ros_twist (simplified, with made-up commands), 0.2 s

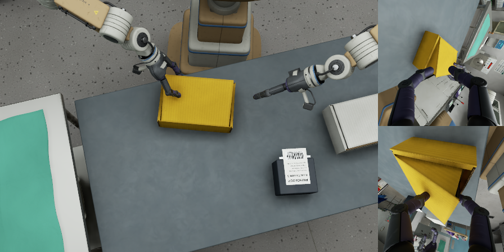R 392 -141 115, 26 51 -82, -96 3 -29, 49, tips 0 -31 146, 0 34 147. L 428 114 184, 16 -77 -62, 45 -50 74, 30, tips 0 24 146, 0 -23 146. Base. Camera 808 -81 1280, -24 -2 -97, -6 100 0

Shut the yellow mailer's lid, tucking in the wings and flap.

right_twist: {linear: {x: -0.013, y: -0.001, z: 0.001}, angular: {x: -0.01, y: 0.19, z: 0.00}}
right_gripper: {position: 0.055}
right_thumb: {thumb_x: 0.000, thumb_y: -0.026, thumb_z: 0.001}
right_index: {index_x: 0.000, index_y: 0.028, index_z: 0.001}
left_twist: {linear: {x: 0.000, y: 0.000, z: 0.000}, angular: {x: 0.00, y: 0.00, z: 0.00}}
left_gripper: {position: 0.030}
left_thumb: {thumb_x: 0.000, thumb_y: 0.000, thumb_z: 0.000}
left_index: {index_x: 0.000, index_y: 0.000, index_z: 0.000}
cmd_vel: {linear: {x: 0.000, y: 0.000}, angular: {z: 0.00}}
